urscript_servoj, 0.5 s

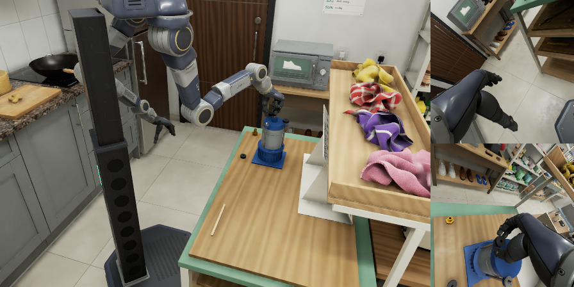R joints -23 25 10 77 -11 -66 11, 573 -80 1030, -1 0 -100, 100 5 -1, 28, tips 14 25 124, 25 67 125, 6 69 126, -10 40 58, -22 40 53. L joints 2 -39 12 80 35 -5 -26, 191 289 797, 0 0 -100, -96 -29 0, 96, tips 15 12 123, 21 -106 124, 4 -106 125, -13 -107 122, -28 -104 102. Torso joints 815. Base. Camera -230 -1092 1655, 39 75 -53, 89 -45 2
servoj([-0.4005, 0.4367, 0.1718, 1.3524, -0.1963, -1.1542, 0.1957]) # right
rq_move(181) # right
set_thumb([0.014, 0.025, 0.124]) # right
set_index([0.025, 0.067, 0.125]) # right
set_middle([0.006, 0.069, 0.126]) # right
set_ring([-0.010, 0.040, 0.058]) # right
set_little([-0.022, 0.040, 0.053]) # right
servoj([0.0301, -0.6863, 0.2172, 1.3904, 0.6138, -0.0889, -0.4489]) # left
rq_move(0) # left
set_thumb([0.015, 0.012, 0.123]) # left
set_index([0.021, -0.106, 0.124]) # left
set_middle([0.004, -0.106, 0.125]) # left
set_ring([-0.013, -0.107, 0.122]) # left
set_little([-0.028, -0.104, 0.102]) # left
set_torso([0.815])
set_base([0.000, 0.000, 0.0000])

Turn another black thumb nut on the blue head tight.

servoj([-0.0040, 0.6323, -0.0781, 1.0589, 0.6016, -1.3619, -1.0663]) # right
rq_move(180) # right
set_thumb([0.015, 0.025, 0.124]) # right
set_index([0.024, 0.068, 0.125]) # right
set_middle([0.006, 0.068, 0.125]) # right
set_ring([-0.010, 0.040, 0.063]) # right
set_little([-0.022, 0.040, 0.057]) # right
servoj([0.0293, -0.6851, 0.2174, 1.3883, 0.6140, -0.0878, -0.4490]) # left
